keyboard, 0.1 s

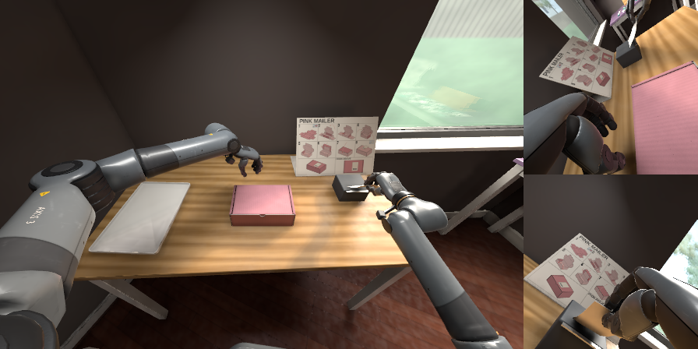R 416 476 481, -1 77 64, -2 -64 77, 0, tips 17 41 122, 24 53 124, 6 55 124, -13 52 120. L -47 473 561, -2 100 6, -88 1 -47, 35, tips 17 -21 124, 26 -73 125, 6 -73 125, -15 -73 121. Base. Head 6 41. Camera 1427, 0 66 75, 100 0 0

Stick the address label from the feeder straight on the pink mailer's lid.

R> r9 s1 thumb 1 1 -1 index 0 -1 -1 L> x1
